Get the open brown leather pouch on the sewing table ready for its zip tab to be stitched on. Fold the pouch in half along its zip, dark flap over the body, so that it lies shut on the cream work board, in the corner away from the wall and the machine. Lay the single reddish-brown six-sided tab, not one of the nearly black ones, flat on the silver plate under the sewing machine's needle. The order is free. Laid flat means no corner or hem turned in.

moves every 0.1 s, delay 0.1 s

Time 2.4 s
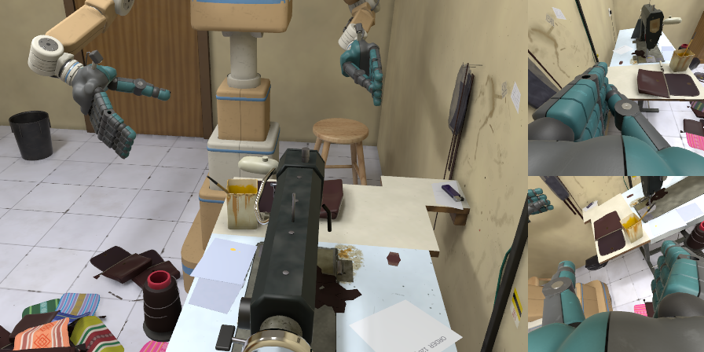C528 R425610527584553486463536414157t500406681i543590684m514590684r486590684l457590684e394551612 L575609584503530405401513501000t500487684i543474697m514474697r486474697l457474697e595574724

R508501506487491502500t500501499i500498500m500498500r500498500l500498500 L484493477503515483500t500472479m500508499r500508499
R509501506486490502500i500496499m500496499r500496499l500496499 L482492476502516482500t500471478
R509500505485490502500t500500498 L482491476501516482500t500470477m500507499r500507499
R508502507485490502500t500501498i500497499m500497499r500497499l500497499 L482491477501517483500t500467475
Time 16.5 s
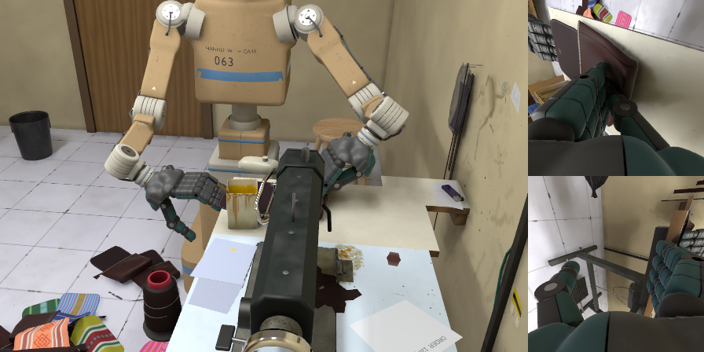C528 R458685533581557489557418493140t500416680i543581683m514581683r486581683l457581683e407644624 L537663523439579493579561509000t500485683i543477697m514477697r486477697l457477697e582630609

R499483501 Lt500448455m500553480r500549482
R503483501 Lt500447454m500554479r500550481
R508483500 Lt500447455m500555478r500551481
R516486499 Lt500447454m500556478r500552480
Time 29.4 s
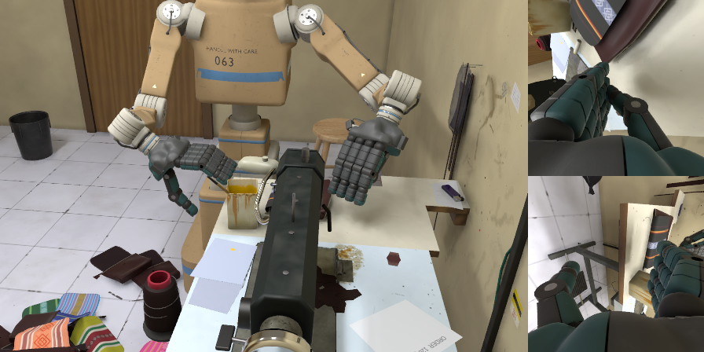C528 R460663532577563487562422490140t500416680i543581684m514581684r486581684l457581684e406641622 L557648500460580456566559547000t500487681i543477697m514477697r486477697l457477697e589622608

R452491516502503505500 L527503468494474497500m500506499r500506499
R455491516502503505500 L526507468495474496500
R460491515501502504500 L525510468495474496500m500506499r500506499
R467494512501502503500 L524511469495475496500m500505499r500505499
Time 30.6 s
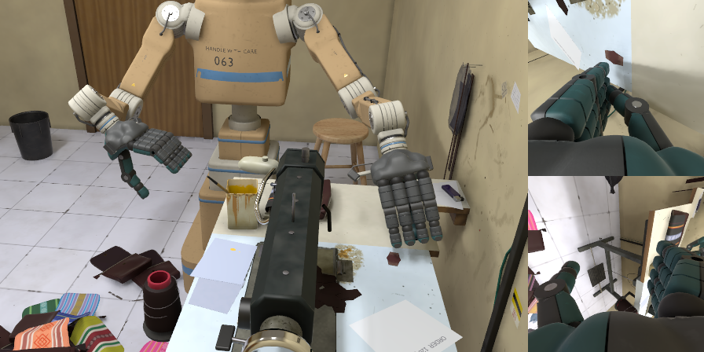C528 R429658542568572484570430484140t500416680i543581684m514581684r486581684l457581684e385641631 L582655470515573433522563574000t500488680i543477697m514477697r486477697l457477697e571621596

Lm500501500r500501500
hold
R500499500 Lm500502500r500502500
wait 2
Lm500503500r500503500
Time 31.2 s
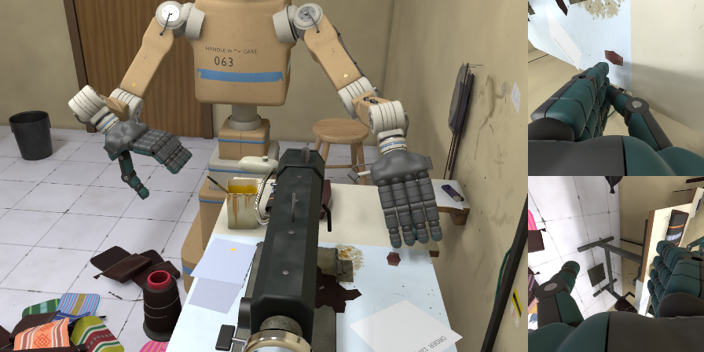C528 R429658542568572484570430484140t500416680i543581684m514581684r486581684l457581684e385641630 L582656470515573433522563574000t500487680i543476697m514476697r486476697l457476697e571621596

L499499502
L498501502m500504500r500504500
L498503502m500505499r500505499
L498503501500501501500m500510498r500510498
L498503501m500504499r500504499
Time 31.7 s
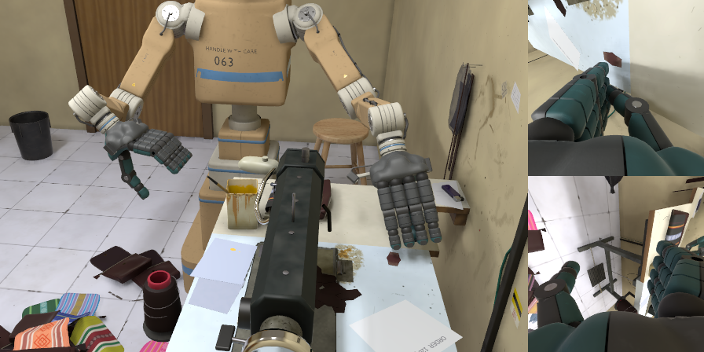C528 R429658542568572484570430484140t500416680i543581684m514581684r486581684l457581684e385641630 L581657470515573433522563574000t500487680i543476697m514476697r486476697l457476697e571621596

L499503502m500502500r500502500
L499504503t500473479m500508499r500508499
L499503502
L499502502
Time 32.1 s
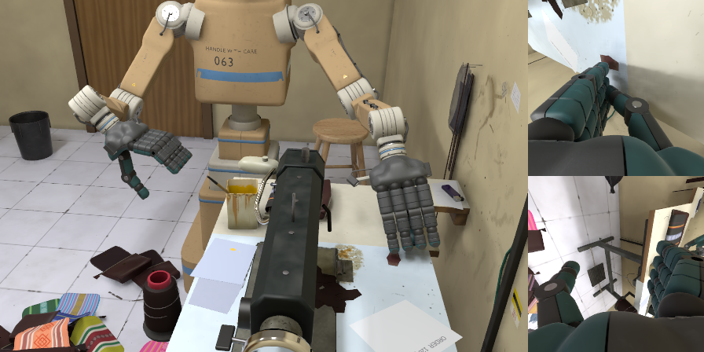C528 R429658542568572484570430484140t500416680i543581684m514581684r486581684l457581684e385641630 L581660470514573433522563574000t500487680i543476697m514476697r486476697l457476697e571622597

L499502502
L499503502
L500503502
L500503502
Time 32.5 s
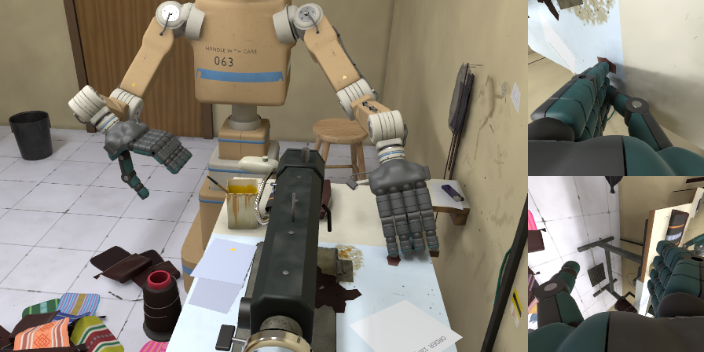C528 R429658542568572484570430484140t500416680i543581684m514581684r486581684l457581684e385641630 L581662469514573433522563574000t500487680i543476697m514476697r486476697l457476697e570622597

L500504502t500472480i500510498m500513498r500513498
L499497502t500471481i500512498m500505500r500505500
Lt500470481i500514498m500506499r500506499
Lt500469481i500515497m500504500r500504500
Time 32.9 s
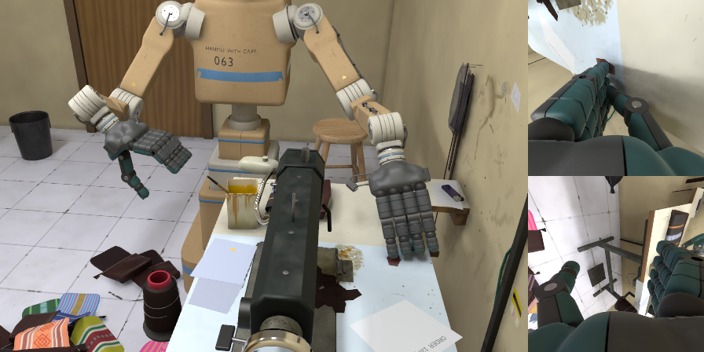C528 R429658542568572484570430484140t500416680i543581684m514581684r486581684l457581684e385641630 L581662469514573433522564574000t500487680i543476697m514476697r486476697l457476697e570623597

Lt500470481i500513498
Lt500470481i500515497
Lt500468479i500513498m500508499r500508499
Lt500471482i500513498m500509499r500509499
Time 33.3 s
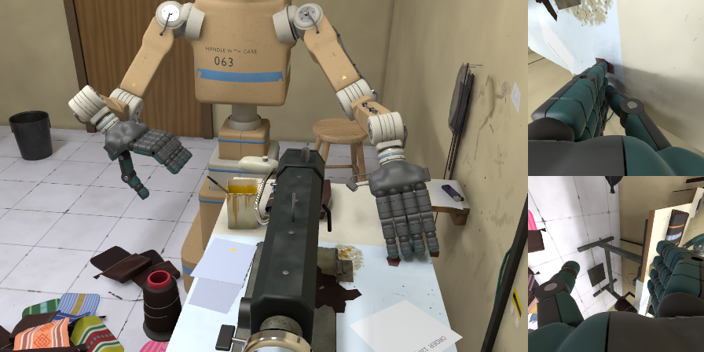C528 R429658542568572484570430484140t500416680i543581684m514581684r486581684l457581684e385641630 L581662469514573433522563574000t500484681i543473697m514473697r486473697l457473697e570623597

L500498502t500472481m500509499r500509499
L500500502t500472479m500508499r500508499
L500502502t500471477i500514498
L499502502t500473479m500511499r500511499
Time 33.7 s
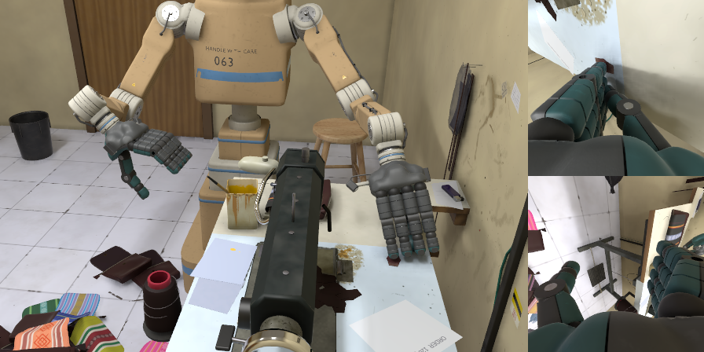C528 R429658542568572484570430484140t500416680i543581684m514581684r486581684l457581684e385641630 L581663469514573433522563574000t500482681i543471698m514471698r486471698l457471697e570623597

L499502503i500517497m500512499r500512499
Lt500475482i500520497m500511499r500511499
L498502503t500473481i500523496m500513499r500513499
L493502505t500472481i500525495
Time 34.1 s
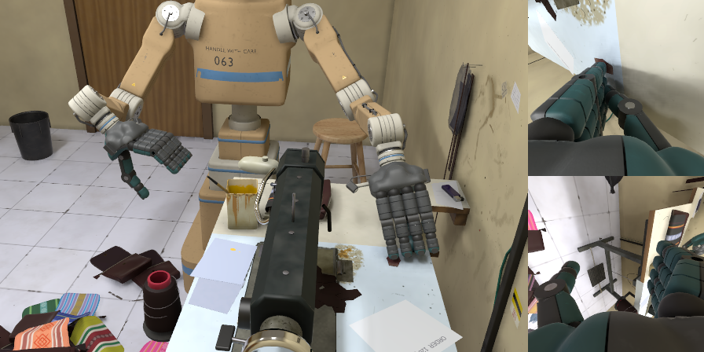C528 R429658542568572484570430484140t500416680i543581684m514581684r486581684l457581684e385641630 L581663469514573433522564574000t500482681i543471698m514471698r486471698l457471697e570623597

L487502508t500474483i500528494m500510499r500510499
L480502511502501499500t500472482i500530493m500511499r500511499
L475502512502502499500t500473482i500533492
L473502513502502499500t500473483i500535491
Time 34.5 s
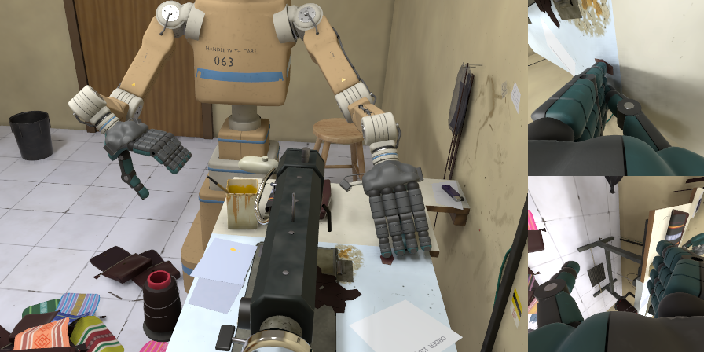C528 R429658542568572484570430484140t500416680i543581684m514581684r486581684l457581684e385641630 L576663471513573433522564573000t500483682i543472697m514472697r486472697l457472697e569626599

L472502513502502499500i500538490
L471502512502502499500i500540489
L471502510502503500500t500474484i500543488
L470502507502503500500i500545486
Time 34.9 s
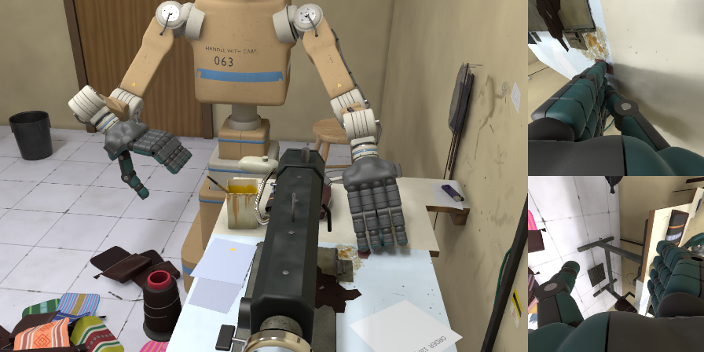C528 R429658542568572484570430484140t500416680i543581684m514581684r486581684l457581684e385641630 L564663476512573433525563573000t500483682i543472697m514472697r486472697l457472697e566632602

L470502506502503499500i500547485
L469502504502503499500t500476485i500549484
L470502501502503500500i500551483
L471502499502503500500i500552483
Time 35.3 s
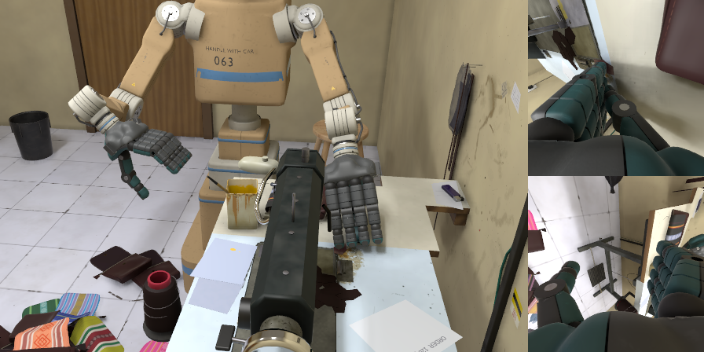C528 R429658542568572484570430484140t500416680i543581684m514581684r486581684l457581684e385641630 L552663478509573433528563573000t500482682i543472697m514472697r486472697l457472697e560635602

L472502496502502499500i500553482
L473502492502502499500i500554481
L474502489502503499500i500555481
L476502486i500557480
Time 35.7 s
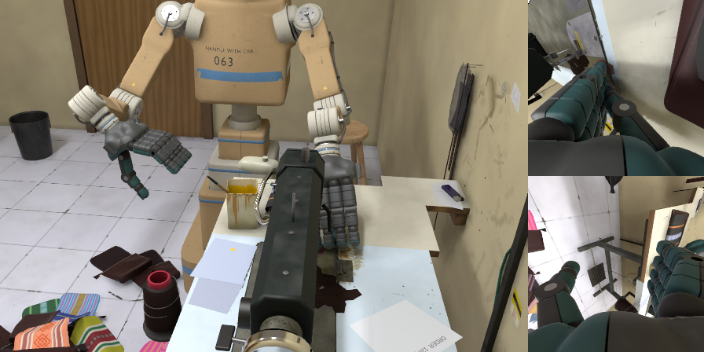C528 R429658542568572484570430484140t500416680i543581684m514581684r486581684l457581684e385641630 L539663476507574433530562572000t500482682i543472697m514472697r486472697l457472697e552634599

L479502486502502500500i500558479
L483502489i500559478
L489502493501501499500i500560478
L494502498i500561477
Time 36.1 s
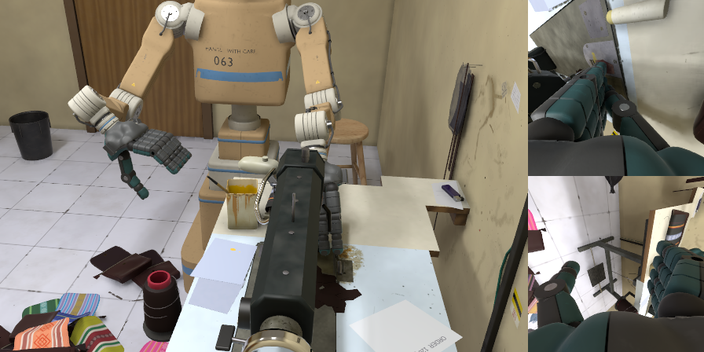C528 R429658542568572484570430484140t500416680i543581684m514581684r486581684l457581684e385641630 L530663469504575434532562572000t500482682i543472697m514472697r486472697l457472697e544627593

L498502502501501499500i500562476m500511498r500511498
Li500563476
Li500562476
L501497502500500500500m500507499r500507499
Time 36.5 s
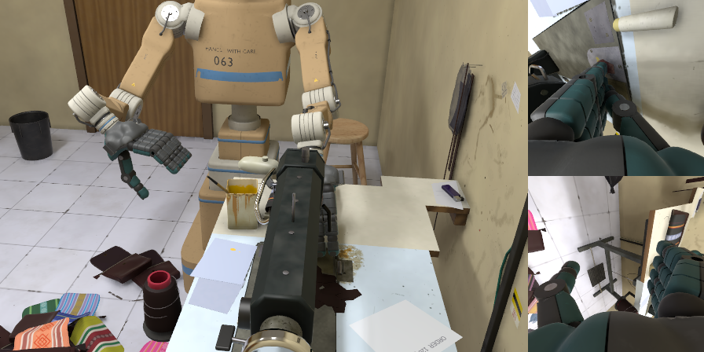C528 R429658542568572484570430484140t500416680i543581684m514581684r486581684l457581684e385641630 L528662468504575434533562572000t500483682i543473697m514473697r486473697l457473697e543626592

L501495502
L500492502501500499500
L500487503i500527494
R500498502 L501484506i500516497
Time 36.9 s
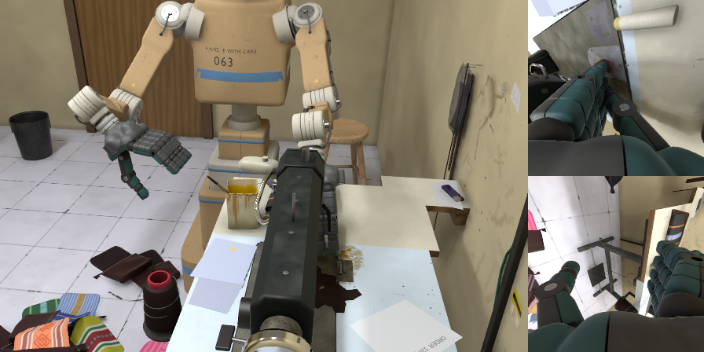C528 R429658542568572484570430484140t500416680i543581684m514581684r486581684l457581684e385641630 L528661468504575434533561572000t500483682i543473697m514473697r486473697l457474697e543625592

L504485512i500514498
L508486518i500514498
L513484524t500477484m500508499r500508499
L516481527t500479485
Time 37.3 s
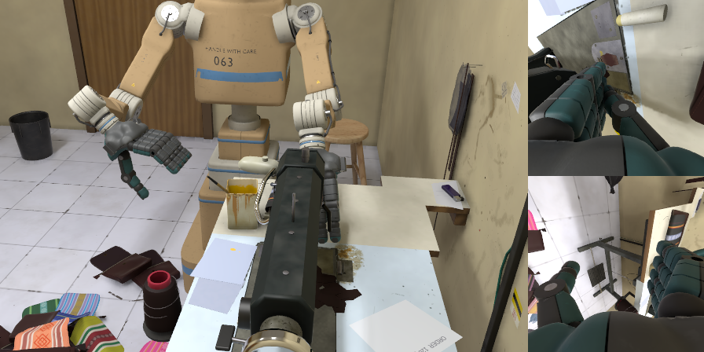C528 R429658542568572484570430484140t500416680i543581684m514581684r486581684l457581684e385641631 L530655472504575434534561572000t500481682i543471697m514471697r486471697l457471697e546628594

L520479527501498501500t500478484i500515498m500508500r500508500
L525478525501497502500t500478483i500515498m500507500r500507500
L528477524502498503500t500478482
L529478522502498503500t500477481m500513498r500513498
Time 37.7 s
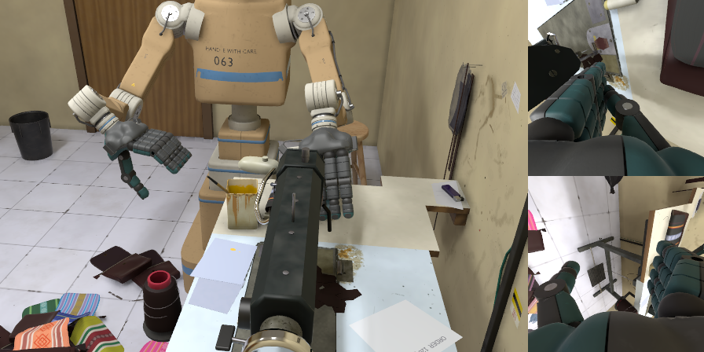C528 R429658542568572484570430484140t500416680i543581684m514581684r486581684l457581684e385641631 L539647484504575434531561572000t500482681i543471698m514471698r486471698l457471698e557633599

L527479520501498502500t500477480m500515498r500515498
L524481518501498502500t500475479m500513498r500513498
L519484514501498502500t500474478m500506499r500506499
L515488511501498502500t500472476m500510499r500510499
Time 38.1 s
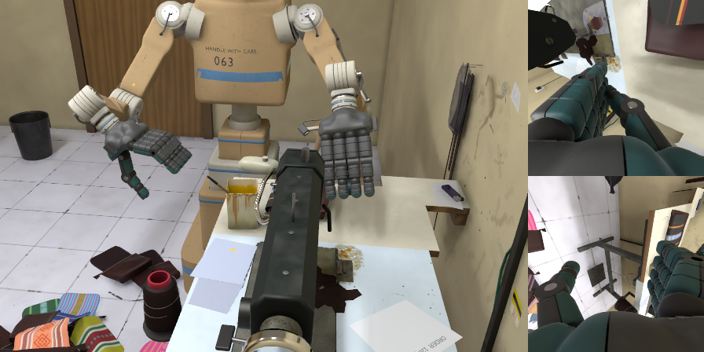C528 R429658542568572484570430484140t500416680i543581684m514581684r486581684l457581684e385641630 L551638492503576435527561574000t500484681i543474697m514474697r486474697l457474697e570630602

L507493506501499501500t500475479m500508499r500508499
L502496502t500476479
Lm500509499r500509499
Lm500510499r500510499
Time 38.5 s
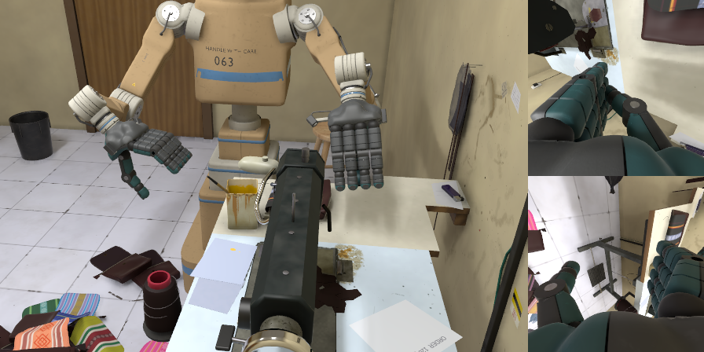C528 R429658542568572484570430484140t500416680i543581684m514581684r486581684l457581684e385641630 L555635495503577436525561575000t500485680i543475697m514475697r486475697l457475697e575628603

hold
Lt500474479
Lm500506499r500506499
Lm500507499r500507499
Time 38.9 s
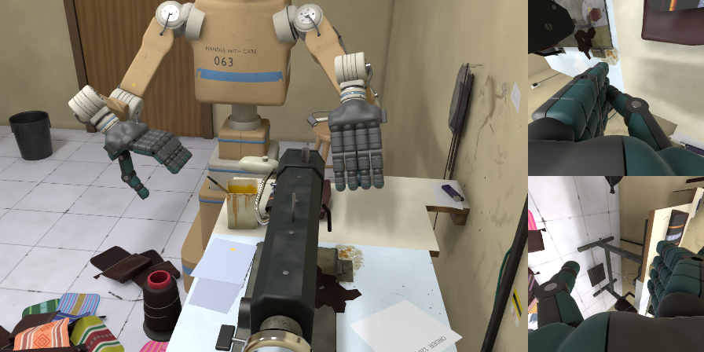C528 R429658542568572484570430484140t500416680i543581684m514581684r486581684l457581684e385641630 L555635495503577437525561575000t500487680i543476697m514476697r486476697l457476697e575628603

hold
hold
Lm500509499r500509499
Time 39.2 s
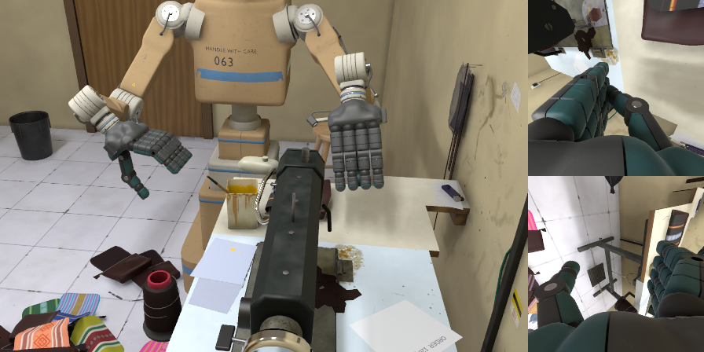C528 R429658542568572484570430484140t500416680i543581684m514581684r486581684l457581684e385641630 L555635495503577437525561575000t500487680i543476697m514476697r486476697l457476697e575628603

Lt500473479m500510499r500510499
hold
Lm500509499r500509499
Lm500507499r500507499
done
